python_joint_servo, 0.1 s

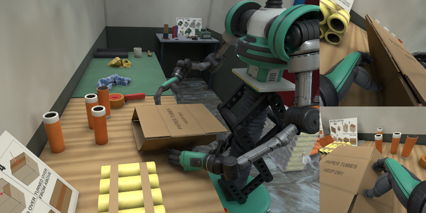R joints 15 26 -39 111 29 -49 56, 437 39 146, -4 67 -74, 100 7 1, 78, tips 15 0 124, 21 94 126, 4 94 125, -12 95 122, -28 95 107. L joints -8 21 11 78 106 -58 -20, 420 246 49, 10 -95 -30, -99 -11 2, 79, tips 14 0 124, 21 -94 125, 4 -93 125, -13 -94 122, -27 -92 108. Torso joints 364. Base. Camera 619 915 599, -14 -87 -47, -99 14 4
right.servo_j([0.254, 0.446, -0.685, 1.943, 0.506, -0.864, 0.970])
right.gripper.move(0.078)
right.move_thumb(0.015, 0.000, 0.124)
right.move_index(0.021, 0.094, 0.126)
right.move_middle(0.004, 0.094, 0.125)
right.move_ring(-0.012, 0.095, 0.122)
right.move_little(-0.028, 0.095, 0.107)
left.servo_j([-0.135, 0.371, 0.191, 1.358, 1.847, -1.014, -0.351])
left.gripper.move(0.079)
left.move_thumb(0.014, 0.000, 0.124)
left.move_index(0.021, -0.094, 0.125)
left.move_middle(0.004, -0.093, 0.125)
left.move_ring(-0.013, -0.094, 0.122)
left.move_little(-0.027, -0.092, 0.108)
torso.move(0.364)
base.move(0.000, 0.000, 0.000)

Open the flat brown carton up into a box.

right.servo_j([0.254, 0.460, -0.678, 1.943, 0.539, -0.849, 0.957])
right.move_index(0.022, 0.092, 0.126)
right.move_middle(0.004, 0.093, 0.125)
right.move_ring(-0.012, 0.094, 0.122)
right.move_little(-0.027, 0.096, 0.107)
left.servo_j([-0.137, 0.367, 0.192, 1.361, 1.848, -1.014, -0.356])
left.move_thumb(0.015, 0.000, 0.125)
left.move_index(0.022, -0.094, 0.125)
left.move_middle(0.004, -0.094, 0.125)
left.move_ring(-0.013, -0.095, 0.122)
left.move_little(-0.027, -0.095, 0.107)
